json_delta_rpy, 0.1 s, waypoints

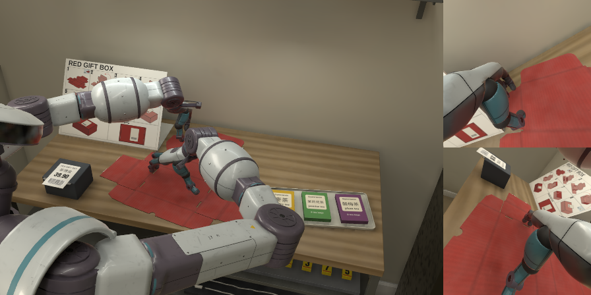R 743 27 25, 4 -2 -100, 17 99 -1, 119, tips 21 -41 133, 30 156 134, 6 157 135. L 966 127 63, -8 -2 -100, -94 -34 8, 39, tips 22 -17 145, 22 -99 146, 9 -54 93. Base. Camera -255 -677 1057, 72 38 -59, 48 -88 2

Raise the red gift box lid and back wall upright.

{"right": {"position": {"x": 1.4, "y": -3.3, "z": -26.0}, "rotation": {"roll": 0.5, "pitch": 0.0, "yaw": -0.5}, "thumb": {"thumb_x": 0.2, "thumb_y": 0.6, "thumb_z": 0.2}, "index": {"index_x": 0.0, "index_y": 0.1, "index_z": -0.1}, "middle": {"middle_x": 0.0, "middle_y": -1.6, "middle_z": 0.5}}, "left": {"position": {"x": 0.6, "y": -0.3, "z": -0.5}, "rotation": {"roll": 0.0, "pitch": 0.1, "yaw": 0.0}, "thumb": {"thumb_x": -0.1, "thumb_y": 0.1, "thumb_z": 0.0}, "index": {"index_x": -0.1, "index_y": 0.4, "index_z": -0.8}, "middle": {"middle_x": 0.2, "middle_y": 0.1, "middle_z": 0.3}}, "base": {"forward": -0.2, "left": -0.4, "turn_left": 0.0}}
